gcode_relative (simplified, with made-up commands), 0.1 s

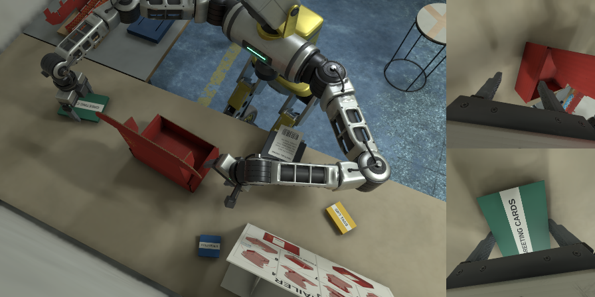R 568 -392 18, 0 0 -100, -87 -49 0, 105. L 451 149 73, 11 -56 -82, 16 -80 57, 76. Base. Camera 696 412 990, -31 -30 -90, -68 73 -1

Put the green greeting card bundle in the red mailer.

T1 G91 G1 X-9.6 Y18.7 Z9.3 A-0.1 B0.2 C-1.5 S94.5
